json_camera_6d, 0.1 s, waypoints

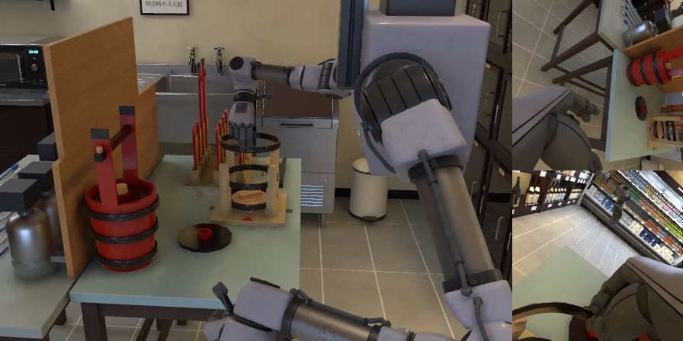R -28 -70 1673, -1 95 32, -8 32 -95, 0, tips 14 37 124, 21 52 126, 5 52 125, -12 42 56, -28 39 51. L -24 241 978, 38 -26 89, 70 -54 -46, 96, tips 15 12 123, 26 -105 124, 5 -106 125, -16 -106 122, -40 -102 103. Base. Camera 795, 0 -93 -37
{"right": {"position": [-0.028, -0.070, 1.673], "rotation": [0.996, 0.034, -0.078, -0.085, 0.315, -0.945], "gripper": 0.000, "thumb": [0.014, 0.037, 0.124], "index": [0.021, 0.052, 0.126], "middle": [0.005, 0.052, 0.125], "ring": [-0.012, 0.042, 0.056], "little": [-0.028, 0.039, 0.051]}, "left": {"position": [-0.024, 0.241, 0.978], "rotation": [-0.597, -0.802, 0.025, 0.705, -0.539, -0.461], "gripper": 0.096, "thumb": [0.015, 0.012, 0.123], "index": [0.026, -0.105, 0.124], "middle": [0.005, -0.106, 0.125], "ring": [-0.016, -0.106, 0.122], "little": [-0.040, -0.102, 0.103]}, "base": [0.000, 0.000, 0.000]}

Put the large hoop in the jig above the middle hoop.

{"right": {"position": [-0.028, -0.065, 1.676], "rotation": [0.996, 0.033, -0.079, -0.085, 0.321, -0.943], "gripper": 0.000, "thumb": [0.020, 0.074, 0.104], "index": [0.019, 0.030, 0.115], "middle": [0.005, 0.035, 0.115], "ring": [-0.012, 0.042, 0.056], "little": [-0.027, 0.039, 0.051]}, "left": {"position": [-0.023, 0.240, 0.978], "rotation": [-0.599, -0.801, 0.024, 0.704, -0.541, -0.459], "gripper": 0.096, "thumb": [0.015, 0.012, 0.123], "index": [0.026, -0.105, 0.124], "middle": [0.005, -0.106, 0.125], "ring": [-0.016, -0.106, 0.122], "little": [-0.040, -0.102, 0.103]}, "base": [0.000, 0.000, 0.000]}
